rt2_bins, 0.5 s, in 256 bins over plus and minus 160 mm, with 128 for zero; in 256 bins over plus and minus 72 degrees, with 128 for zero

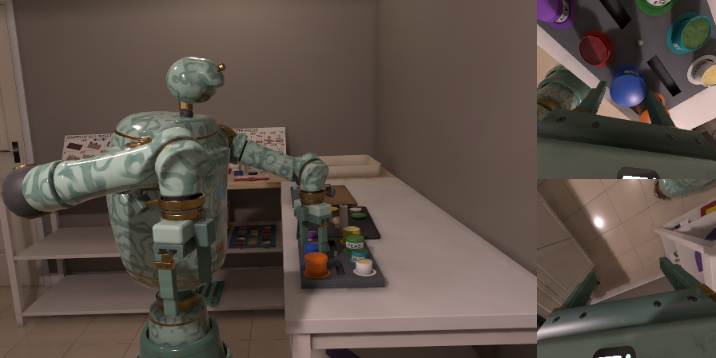R 341 -563 192, 1 0 -100, -1 100 0, 110. L 428 11 76, 0 0 -100, 76 -65 0, 68. Base. Camera 655 -1161 490, -28 94 -19, 96 28 -4

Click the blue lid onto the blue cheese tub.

0 128 128 128 128 128 128 0 129 129 137 128 128 128 101 128 128 128
